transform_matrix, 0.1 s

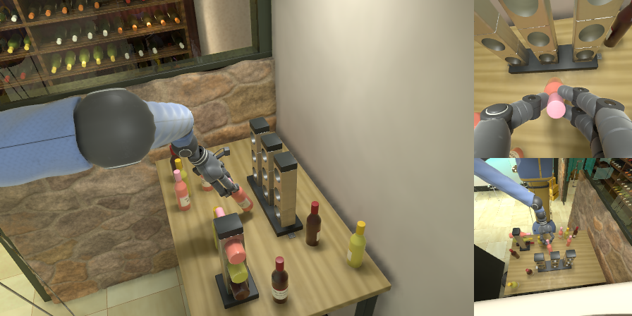R 885 68 193, 48 14 -87, -5 -98 -19, 10, tips 0 -16 176, 15 16 178, -15 17 177. Base. Camera 688 -831 1010, 20 77 -61, 95 -31 -8
matrix: 0.876 -0.055 0.479 0.885 -0.139 -0.980 0.142 0.068 0.461 -0.190 -0.866 0.193; gripper: 0.010; thumb: 0.000 -0.016 0.176; index: 0.015 0.016 0.178; middle: -0.015 0.017 0.177
base: 0.000 0.000 0.000

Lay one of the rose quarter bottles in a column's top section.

matrix: 0.797 -0.066 0.600 0.874 -0.214 -0.961 0.178 0.077 0.564 -0.270 -0.780 0.200; gripper: 0.000; thumb: 0.000 0.001 0.168; index: 0.015 0.002 0.172; middle: -0.015 0.003 0.172
base: 0.000 0.000 -0.001
